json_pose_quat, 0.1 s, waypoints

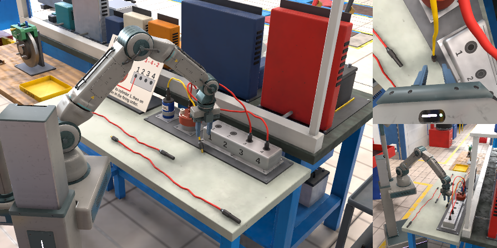R 376 -468 97, 7 4 -100, 43 -90 0, 36. Base. Camera -1117 -479 983, 87 5 -49, 6 -100 1
{"arm": {"position": [0.376, -0.468, 0.097], "rotation": [0.011, -0.975, -0.219, -0.041], "gripper": 0.036}, "base": [0.000, 0.000, 0.000]}

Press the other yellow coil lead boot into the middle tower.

{"arm": {"position": [0.375, -0.468, 0.087], "rotation": [0.009, -0.975, -0.218, -0.040]}}
